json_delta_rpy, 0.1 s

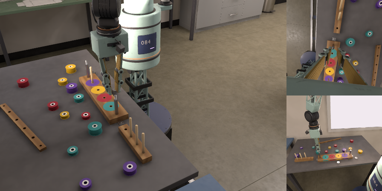R 571 -395 967, -2 0 -100, 2 -100 0, 26. Base. Camera 1492 -730 1574, -74 38 -56, 46 89 -1

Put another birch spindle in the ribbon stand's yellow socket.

{"arm": {"position": {"x": 24.7, "y": 0.4, "z": 0.5}}}
